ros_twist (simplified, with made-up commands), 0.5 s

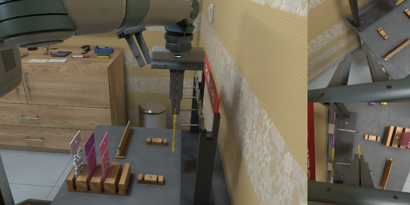R 675 -78 227, 0 0 -100, -100 0 0, 1. L 543 277 250, 44 -23 -87, -46 -89 0, 40. Base. Camera 683 -709 540, -10 90 -42, 99 11 1

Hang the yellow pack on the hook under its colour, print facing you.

right_twist: {linear: {x: 0.009, y: -0.002, z: -0.004}, angular: {x: 0.00, y: -0.01, z: 0.02}}
right_gripper: {position: 0.000}
left_twist: {linear: {x: -0.001, y: 0.000, z: 0.000}, angular: {x: 0.00, y: 0.00, z: 0.00}}
left_gripper: {position: 0.040}
cmd_vel: {linear: {x: 0.000, y: 0.000}, angular: {z: 0.000}}
